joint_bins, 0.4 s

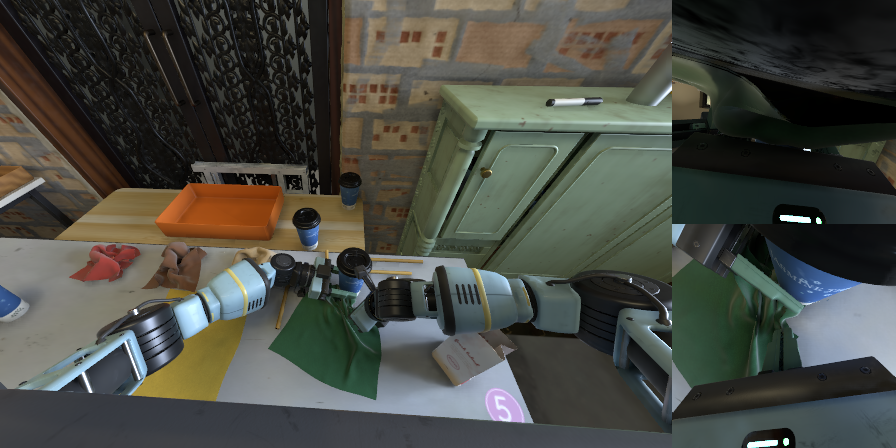R joints 85 29 -104 107 43 -56 45, 428 -41 23, 27 29 -92, 73 -68 0, 2. L joints 63 20 -71 60 138 -49 77, 502 -25 38, -1 -96 -27, 100 -1 -1, 59. Torso joints 459. Base. Head 3 45. Camera 162 4 629, 71 4 -71, 5 -100 0

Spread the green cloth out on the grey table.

132 136 127 121 139 149 99 1 127 128 129 127 128 127 126 123 128 128 128 128 128 128
